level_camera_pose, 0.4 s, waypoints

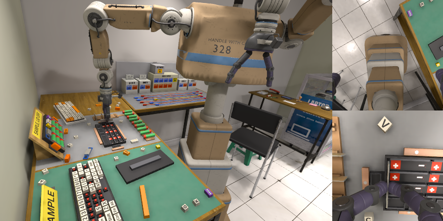R -283 438 865, 0 100 0, 52 0 -85, 0, tips 0 -7 145, 0 7 146. L 293 103 578, 0 100 0, -99 0 -10, 126, tips 0 75 146, 0 -74 147. Base. Camera 482, 4 38 92, 99 -11 0
R429610466500600500552500415000t500500500i500500500 L573526394500600500401500490126t500500500i500500500 B500500500

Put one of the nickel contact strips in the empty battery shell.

R429610467500600501552501415000t500509496i500487494 L573526395
